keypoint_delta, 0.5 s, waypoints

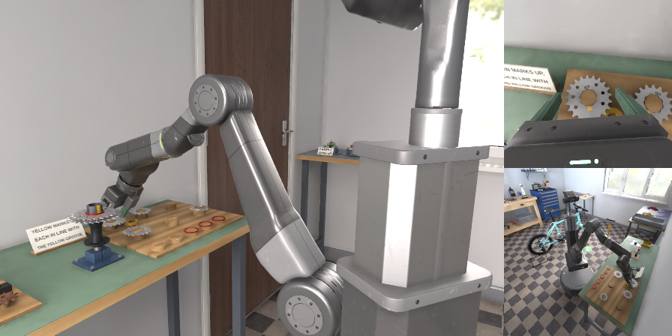R -420 348 1038, -53 82 21, 37 0 93, 103. Base. Camera 381, 0 19 98, 100 0 0

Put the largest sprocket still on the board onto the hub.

R500499500509501524490501476
